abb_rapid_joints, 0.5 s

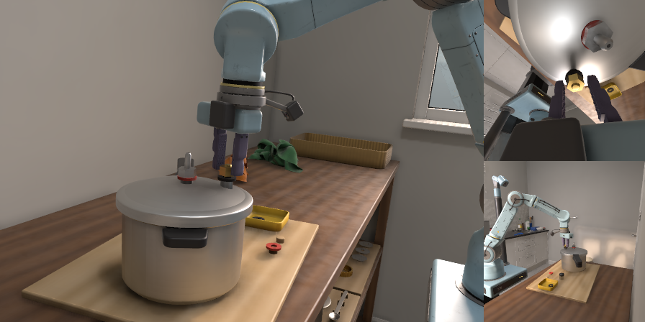R joints -25 25 13 93 -27 73 -46, 479 290 193, 1 1 -100, 92 -40 1, 32. Torso joints 487. Camera 220 852 335, 40 -89 -21, -90 -42 8
MoveAbsJ [-25.3,24.9,13.3,93.3,-26.6,72.8,-46.2], vmax, fine, tool0;
g_MoveTo 32.4;
Set_torso [487.3];

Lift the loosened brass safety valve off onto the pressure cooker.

MoveAbsJ [-35.1,26.7,-0.3,89.5,-21.2,74.7,9.7], vmax, fine, tool0;
